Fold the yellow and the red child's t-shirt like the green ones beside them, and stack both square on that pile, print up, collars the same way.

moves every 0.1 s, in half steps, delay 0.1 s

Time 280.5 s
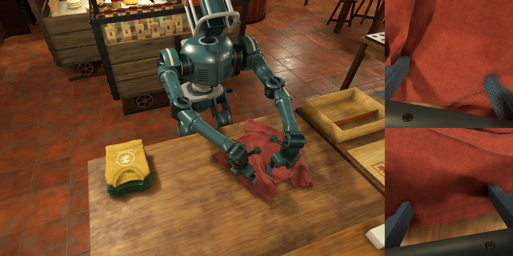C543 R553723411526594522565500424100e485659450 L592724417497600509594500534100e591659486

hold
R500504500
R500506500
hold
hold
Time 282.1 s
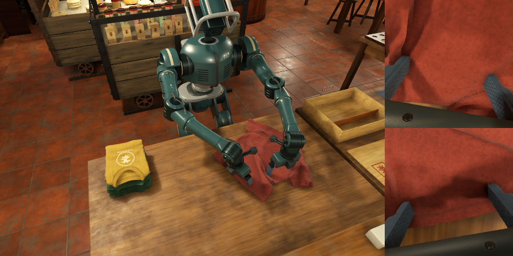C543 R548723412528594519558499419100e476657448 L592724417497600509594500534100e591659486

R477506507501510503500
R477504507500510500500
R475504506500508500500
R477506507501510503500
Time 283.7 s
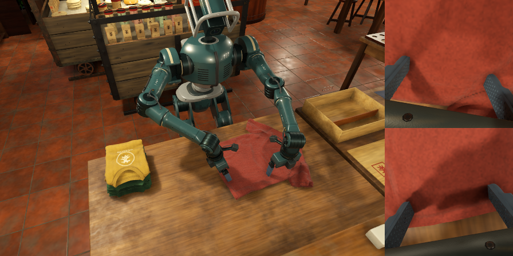C543 R531723419533594511533499406100e450652449 L592724417497600509594500534100e591659486

R487506506
hold
R495506503500502500500
hold
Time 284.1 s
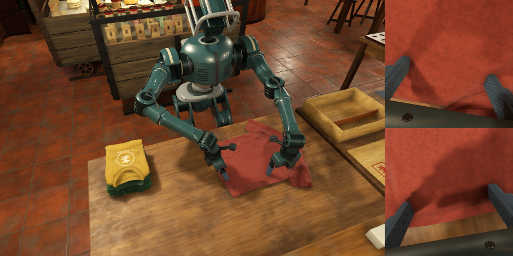C543 R529723420533594510531499405100e448651449 L592724417497600509594500534100e591659486

hold
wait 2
R497496501 L500494500
R497488501 L502484501
R497474501 L501470503
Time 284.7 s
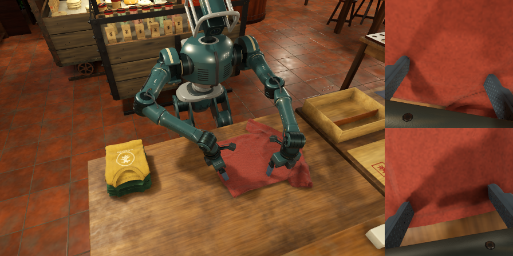C543 R529723420533594510531500405100e447651449 L592723417497599510594500534100e592658486

R497462503 L501460504
R497460503 L500458506
R497466503 L501464509
R499478504499500502500 L501476509500492500500
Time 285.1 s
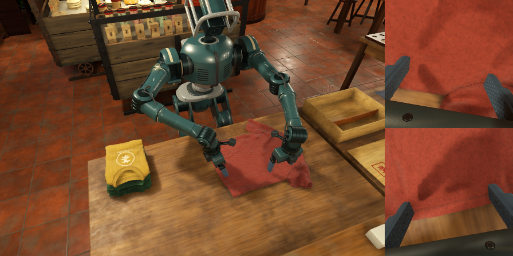C543 R528715420533594510531500405100e446647450 L592715418497600509594500534100e598652488

R499488504499500502495 L501488511500484500495
R498496506499500504500 L498494512501474498500
R497498508498500506500 L497498514501466498500
R499498510498500506496 L499500516501462498496
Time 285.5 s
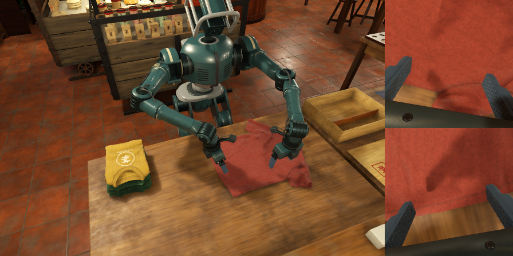C543 R528713422530595509531499405095e446645450 L592712421497600509586498550095e604650490

R497498508498500506500 L499498516501462498500
R497500509498500506497 L496498518501462498497e527486515
R496500511498500506500 L495498521501460498500e528484516
R496500511498500506496 L498500525501460498496e532486519
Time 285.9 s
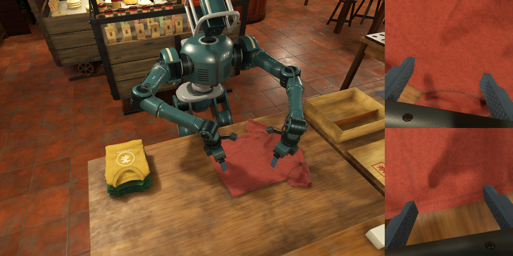C543 R527713424526596508531499405088e446644450 L591712425496600508568497573088e610647493

R496498511 L496498526500462500500e533486522
R496500513499498504497 L495500528501462498497
R496500513496500505500 L494500530501462498500
R495500515496500505496 L494498530501462498496
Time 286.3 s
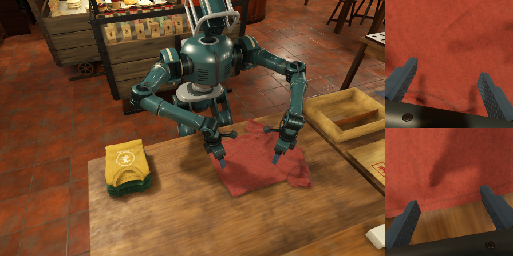C543 R526712426523597507531499405081e445642450 L590712430495600507548496588081e617644498

R495498515498500506500 L494498532499462497500
R495498515498500506496 L490500535501462498497
R496500518498500506500 L492500537501462498500
R494500519498500506497 L491500539501462498496
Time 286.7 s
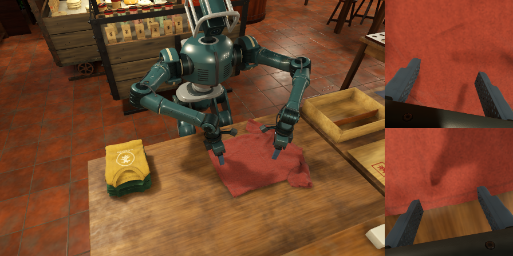C543 R525712430519598504531498405073e445641451 L588712439495600505517496598074e623641502

R494500519498500506500 L491500539501462498500
R493500521499500504496e501486503 L490500541501462498496
R495500521499500504500 L489500545501462498500
R495498521498500506497 L489500547501460498497e519478525
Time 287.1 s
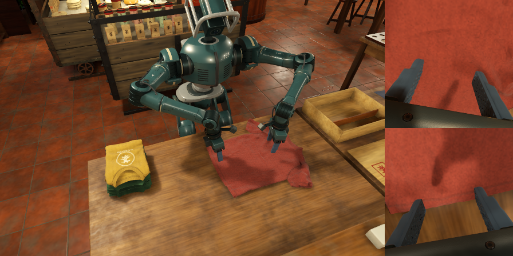C543 R524712434516599503531498405066e445638451 L587712446496600504492496600066e628639508

R492498523498500506500 L489498547501460498500e519480525
R492500525498500506496 L488500549501462498496e519486525
R492500525496500505500 L487500552501462498500e519490525
R494500525496500505496 L487500552501462498497e515484524
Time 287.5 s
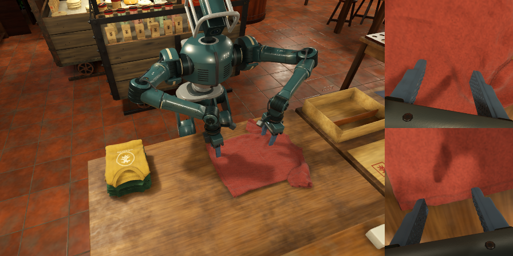C543 R522712440511599501531497405059e445636452 L583712459496600502460497592059e631635513

R494500525498500506500 L486500554501462498500
R491500527498500506497 L485500556501462498496
R491500527498500506500 L485500558501462498500
R492500529499500504496 L484500560499462497496
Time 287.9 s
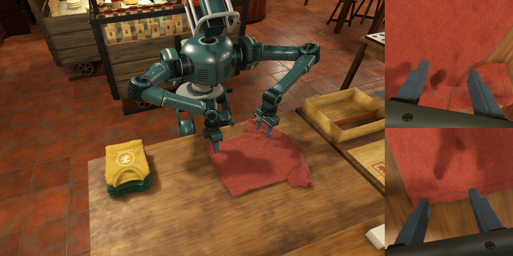C543 R521712445508600499531497405052e445634452 L581712469497600501439497579052e634632518

R492500531499500504500 L483502562501462498500
R492500531498500506497 L483500562501462498497
R492500529498500506500 L483500564501462498500
R492500529498500506497 L483502562501462498497
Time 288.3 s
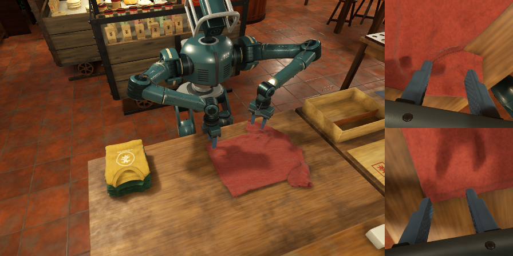C543 R519712451504600498531497405045e445633452 L577711483499600500419499559045e637630522

R491500527499500504495 L485502556501466498495e504486512
R492500523499500504500 L487500546501474498500
R494500517 L490500535500480500500
R499500510 L496500520500490500500
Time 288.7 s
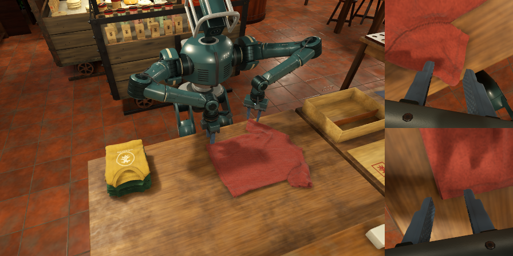C543 R517712457501600496531496405040e446632453 L574711494500600500408500539040e637629524

hold
hold
hold
R500506500 L500506500
